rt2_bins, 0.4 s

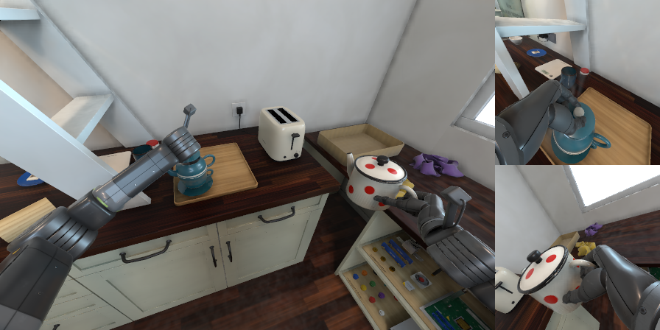R 438 -404 174, 85 30 -44, 35 -94 4, 21, tips 16 2 126, 21 42 62, 6 33 89, -11 65 121, -34 78 112. L 648 222 187, 68 -19 -71, -28 -96 -1, 9, tips 15 -29 124, 15 -61 125, 7 -45 63, -10 -42 56, -22 -42 51. Base. Head 0 38. Camera 80 -2 561, 79 0 -62, 0 -100 0

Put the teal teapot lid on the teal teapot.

0 128 128 128 128 128 128 240 128 128 128 128 128 128 128 128 128 128 128 128 128 128 128 128 128 117 128 128 128 255 128 128 128 128 128 128 128 128 128 128 128 128 128 128 128 128 128 128 128 128
